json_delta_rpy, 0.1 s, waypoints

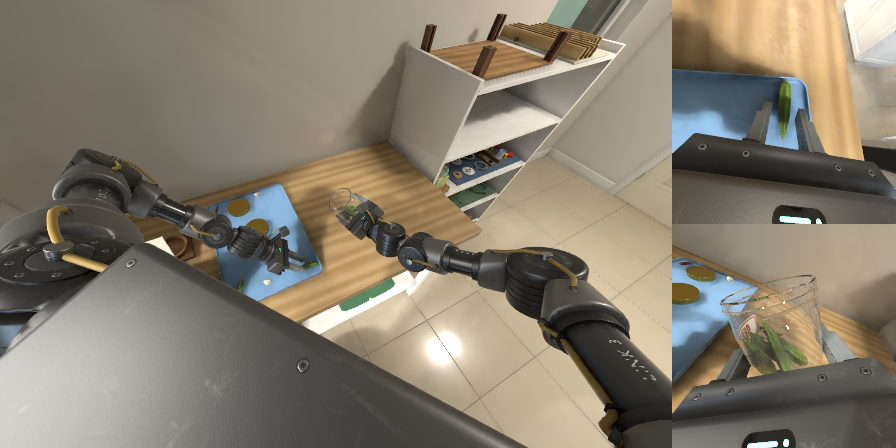R 580 210 147, 51 81 -30, 80 -32 50, 82. L 375 285 28, 32 -60 -73, -79 -60 14, 34. Base. Head 26 53. Camera 118 32 720, 54 26 -80, 43 -90 0

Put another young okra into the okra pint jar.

{"right": {"position": {"x": -0.3, "y": -0.4, "z": 0.8}, "rotation": {"roll": -0.4, "pitch": -0.3, "yaw": 0.2}, "grip": 0.64}, "left": {"position": {"x": 0.3, "y": -1.3, "z": -2.5}, "rotation": {"roll": 0.2, "pitch": -0.2, "yaw": 0.1}, "grip": 0.09}, "head": {"pan": -0.7, "tilt": -0.6}}
